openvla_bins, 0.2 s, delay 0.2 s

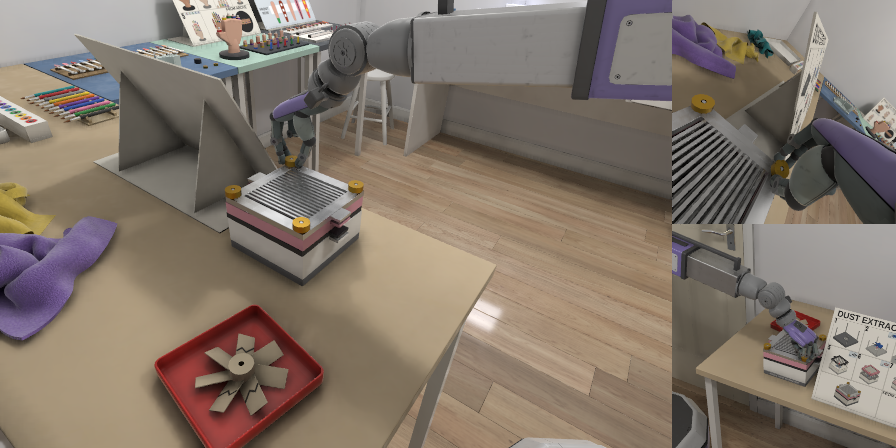R -79 -118 743, -4 81 58, -84 -34 42, 16, tips 14 33 122, 24 63 122, 5 65 122, -8 30 73, -17 31 64. Base. Camera 1216, 5 -81 -58

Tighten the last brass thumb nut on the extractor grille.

127 128 128 127 143 141 1 129 128 128 128 128 128 128 128 128 128 127 126 128 128 128 128 128 128
